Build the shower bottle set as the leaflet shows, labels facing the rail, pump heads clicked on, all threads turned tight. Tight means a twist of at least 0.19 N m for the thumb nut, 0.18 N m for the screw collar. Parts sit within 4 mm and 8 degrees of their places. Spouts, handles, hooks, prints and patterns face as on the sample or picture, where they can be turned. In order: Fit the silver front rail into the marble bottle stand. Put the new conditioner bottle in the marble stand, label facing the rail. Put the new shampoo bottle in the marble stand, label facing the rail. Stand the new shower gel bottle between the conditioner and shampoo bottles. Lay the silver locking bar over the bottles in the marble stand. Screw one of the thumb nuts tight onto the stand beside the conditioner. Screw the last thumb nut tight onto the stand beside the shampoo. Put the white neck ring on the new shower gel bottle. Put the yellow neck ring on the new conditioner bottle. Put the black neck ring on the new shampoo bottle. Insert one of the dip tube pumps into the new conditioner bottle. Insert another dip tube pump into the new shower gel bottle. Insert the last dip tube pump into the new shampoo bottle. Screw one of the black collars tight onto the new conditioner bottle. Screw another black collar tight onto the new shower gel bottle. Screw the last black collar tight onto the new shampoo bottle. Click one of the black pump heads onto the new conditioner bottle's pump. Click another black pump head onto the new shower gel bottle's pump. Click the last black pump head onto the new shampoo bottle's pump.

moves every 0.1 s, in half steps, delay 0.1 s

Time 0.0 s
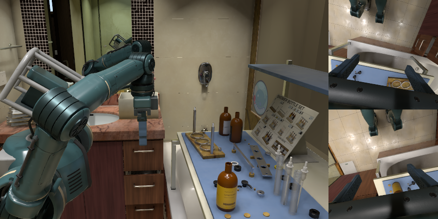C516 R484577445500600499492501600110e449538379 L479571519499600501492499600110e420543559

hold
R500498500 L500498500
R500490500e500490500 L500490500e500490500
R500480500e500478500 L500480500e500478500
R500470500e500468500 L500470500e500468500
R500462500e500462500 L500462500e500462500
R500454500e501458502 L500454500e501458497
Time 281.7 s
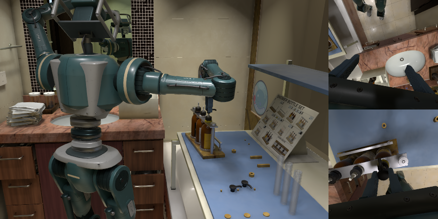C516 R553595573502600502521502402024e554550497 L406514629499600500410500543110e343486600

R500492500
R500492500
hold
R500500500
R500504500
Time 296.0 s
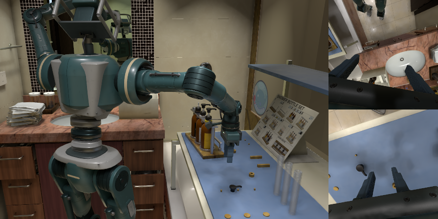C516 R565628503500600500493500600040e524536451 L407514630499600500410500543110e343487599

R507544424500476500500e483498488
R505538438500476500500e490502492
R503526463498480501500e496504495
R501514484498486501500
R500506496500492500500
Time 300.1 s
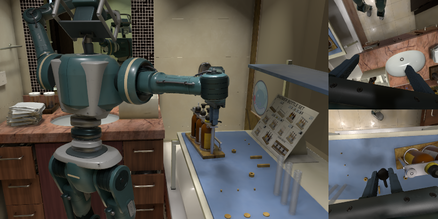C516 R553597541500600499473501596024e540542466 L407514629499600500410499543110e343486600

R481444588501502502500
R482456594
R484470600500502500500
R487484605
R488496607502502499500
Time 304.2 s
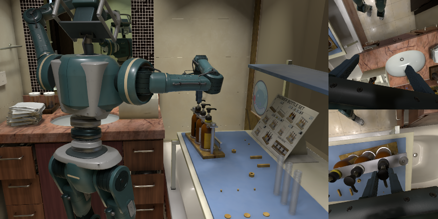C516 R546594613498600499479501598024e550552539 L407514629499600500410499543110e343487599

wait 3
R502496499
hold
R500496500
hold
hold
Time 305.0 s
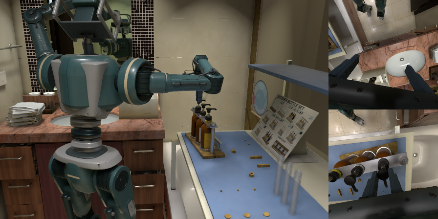C516 R546593613498600499479501598024e550552539 L407514630499600500410499543110e343487599

hold
R500504500
R500506500501500502500
hold
hold
hold
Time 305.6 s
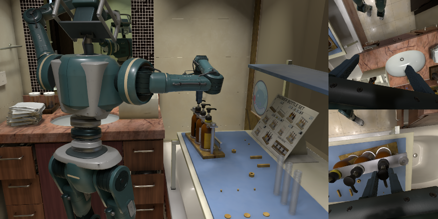C516 R546594613498600499479500598024e551553539 L407514630499600500410499543110e343487599

R500500500500500500536
hold
hold
hold
hold
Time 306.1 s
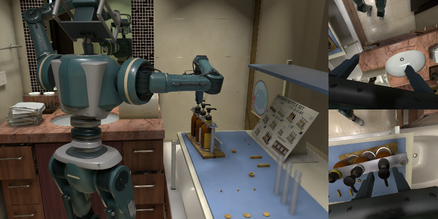C516 R546594613498600499479500598048e551553539 L407514630499600500410499543110e343487599

hold
hold
hold
R497490499
R497474499
R494460492
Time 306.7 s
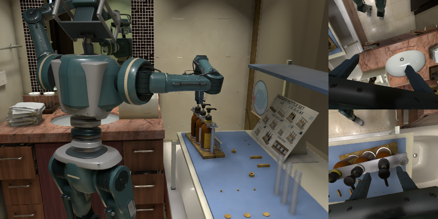C516 R546593613498600499479500598060e551552539 L407514630499600500410499543110e343487599

R486454480
R474452463e512466473 Le501500502
R462452447e515456456
R459456435e515464447
R461468434e512478450
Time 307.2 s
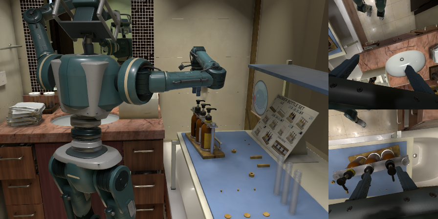C516 R540581605498600500479500598060e553545533 L407514630499600500410499543110e343487600

R468480444e508490461
R475488461e506498471
R485494476
hold
hold
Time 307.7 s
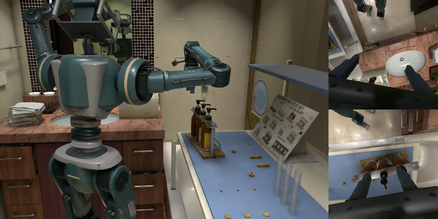C516 R532575592498600500479500598060e554542523 L407514629499600500410499543110e343487600

hold
hold
hold
hold
hold
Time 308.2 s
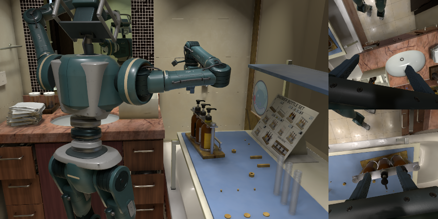C516 R532575592498600499479500598060e554542523 L407514630499600500410499543110e343487600

hold
hold
hold
hold
hold
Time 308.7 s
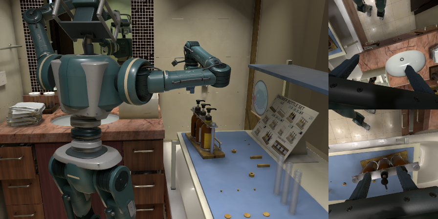C516 R532575592498600499479500598060e554542523 L407514630499600500410499543110e343487600

done
